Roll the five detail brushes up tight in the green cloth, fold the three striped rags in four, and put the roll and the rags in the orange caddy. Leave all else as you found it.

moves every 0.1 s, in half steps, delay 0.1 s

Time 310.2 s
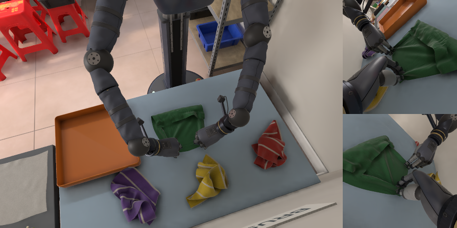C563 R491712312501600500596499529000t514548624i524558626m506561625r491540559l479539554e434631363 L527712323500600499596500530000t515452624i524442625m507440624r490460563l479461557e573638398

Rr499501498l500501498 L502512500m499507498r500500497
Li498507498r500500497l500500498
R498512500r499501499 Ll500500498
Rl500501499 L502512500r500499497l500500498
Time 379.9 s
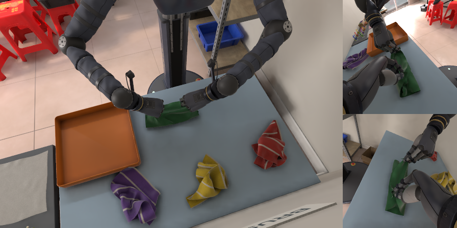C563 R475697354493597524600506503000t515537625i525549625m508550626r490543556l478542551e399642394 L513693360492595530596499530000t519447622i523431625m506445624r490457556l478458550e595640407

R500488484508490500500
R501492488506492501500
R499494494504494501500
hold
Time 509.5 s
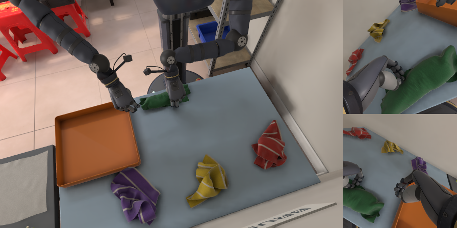C563 R455687353526596508539497408000t515542624i524550625m506551625r490541560l479541555e376598407 L494712372498600506470493595002t515459622i523440624m506444623r490460559l479459554e564663421

Lt500503501m500499501r500499501l500500501
Lr500500503l500501502
Li501497502l501501503
Lt500502501r500500503
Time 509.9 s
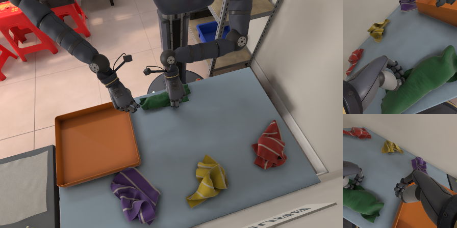C563 R455687353526596508539497408000t515542624i524550625m506551625r490541560l479541555e376598407 L493712372498600506470493595005t515462624i523440624m506443624r490459560l478459554e564663421

Ll501500502
Lr500500502
Li500498501l500500501
Ll500501501
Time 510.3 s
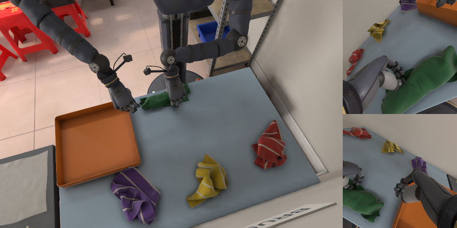C563 R455687353526596508539497408000t515542624i524550625m506551625r490541560l479541555e376598407 L494712372498600506470493595007t515463624i523441625m506443625r490459563l479460557e564663421

Lr500500501
Lt500499500m500501501
Ll500500501
R500500500500498500500t500491502i502510502m500511503r500500501l500499501 L502500500t500501500i501497501m500499501r500500501
R500500500498496501500t499467504i503532504m501534505r500500502l500500502 L502496499t500505500i501496500m500495500
R500500502498492501500t500452501i502544502m500545503l500500502 L503490497500502500500t500507500i501495500m500493500r500500501l500500501
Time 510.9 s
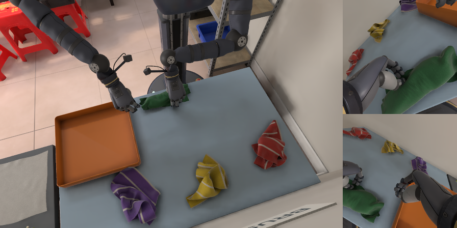C563 R455687353526596509540497408000t515541624i524551626m506553625r490541561l479540555e376598407 L494712372498600506470493595006t515463624i523440625m506443625r490459565l479461558e564663421

R501500506497488503500t500455497i500539499m500542498r500500502l500500502 L503484497498504500500t500507500i500497500m500494500r500500501
R501500506495484503500i497528495m499525496r500500502l500500502 L503478497498504500500
R501500506493482503500i497514496m500512497 L503474495498504500500t500502500
R499500506493482503500r500500502l500500501 L503474495498504500500
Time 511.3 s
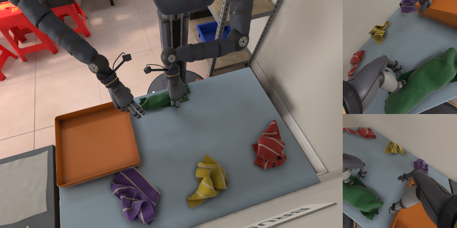C563 R455687354524597508547496412093t515491624i526598627m507602627r490541563l478540558e376597406 L494709371498600506472494596019t515470624i524436625m506436625r490459566l478461559e565662420

R500500508495482505500e500492498 L505476495498506500500
R501502513495480505500r500500502e500498500 L514476493498510500500
R504504517495476503500r500499501l501499501e500498500 L525476489498514500500
R508506520495472503500e500504500 L536478488500522502500
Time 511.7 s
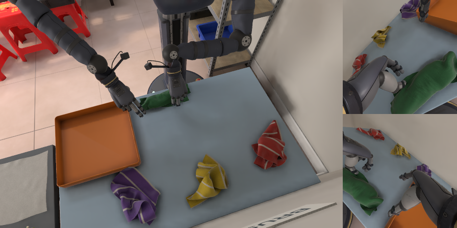C563 R455687355520598507560493420096t515488623i523603625m507606626r490541565l478540559e376595406 L496703370499600504477496597020t515471624i524436625m506436626r490459566l478461559e568660418

R511506523495470503500 L542480487500526502500
R513506525495470505500 L546478486500528502500
R512508527495470505500 L548480488500530502500
R512508529495468505500 L550480487500532500500e573468496
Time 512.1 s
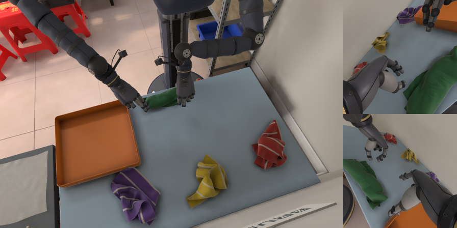C563 R456689360516599507575493435096t515488623i523603625m507606626r490540566l479539559e376597406 L504698367499600504495496600020t515471624i524436625m506436626r490459566l478461559e581657417

R512508529495468503500 L550478487500532500500e571462496
R512508527495468503500 L548478487500530502500e567464501
R512508527497468505500 L548480487500530502500
R514508528497468503500 L546482486500530502500
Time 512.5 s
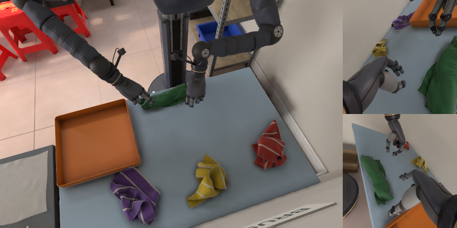C563 R459691366511599507589493454096t515488623i523603625m507606626r490540566l479539559e375603410 L515694364499600504519497598020t515471624i524436625m506436626r490459566l478461559e596650416

R516508528495468503500 L543484483501530502500
R518510527495470503500 L537488482501528502500
R522510528498472501500 L531492482501526502500
R524512528500474502500 L523496481501524502500
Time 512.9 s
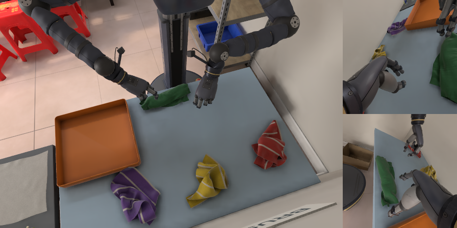C563 R462693372507600506597495477096t515488623i523603625m507606626r490540566l479539559e376612413 L524690361499600504540497591020t515471624i524436625m506436626r490459566l478461559e607642418

R527512527500474502500 L519498480501524502500
R529512527500474500500 L519500480501526502500
R528512529498476500500 L519500480501526502500
R528512529498476501500 L517500479501524502500
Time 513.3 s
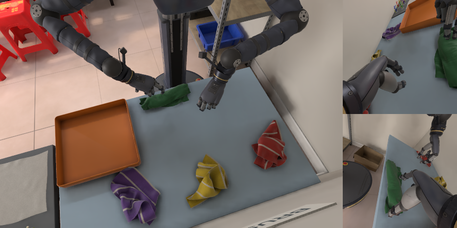C563 R468695378505600506600495497096t515488623i523603625m507606626r490540566l479539559e379623414 L529690356498600506557496582020t515471624i524436625m506436626r490459566l478461559e612637417

R528512529500474502500 L517500479501524502500
R529512527500474500500 L519500480501524502500
R529512527500476500500 L519502480501524502500e503478486
R529510527500476502500 L517500479500524502500
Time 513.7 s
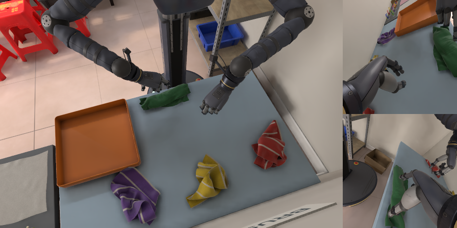C563 R474698385503600506599496516096t515488623i523603625m507606626r490540566l479539559e383632413 L533690352498600507571496570020t515471624i524436625m506436626r490459566l478461559e613632415

R527510527498476501500 L515498481500524502500
R521508523498480500500 L514500485502520500500
R516506518500486500500 L511500488502514500500
R510504510500492500500 L506498493500508500500
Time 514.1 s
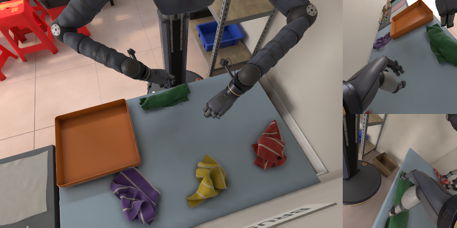C563 R480700390501600505595497533096t515488623i523603625m507606626r490540566l479539559e388639412 L536690348498600509582497557020t515471624i524436625m506436626r490459566l478461559e613629412

R505504505500496500500 L503500497500504500500
L500500498500502500500
L500500500
hold
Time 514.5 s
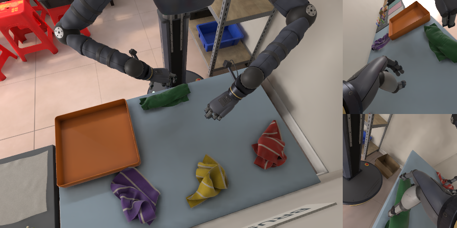C563 R481701392501600505593497536096t515488623i523603625m507606626r490540566l479539559e389641411 L537690347498600509585497553020t515471624i524436625m506436626r490459566l478461559e612629412

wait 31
R500502502
R499506504
R501514506
R501518506
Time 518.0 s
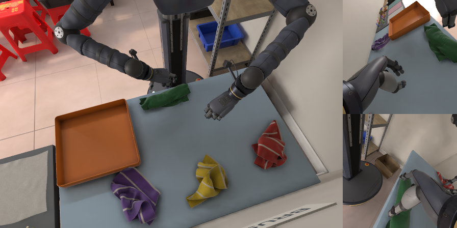C563 R481702392501600505593497536096t515488623i523603625m507606626r490540566l479539559e389641412 L537690347498600509585497553020t515471624i524436625m506436626r490459566l478461559e612629412

R500520508498500501500
R498522508
R499520506
R500518502
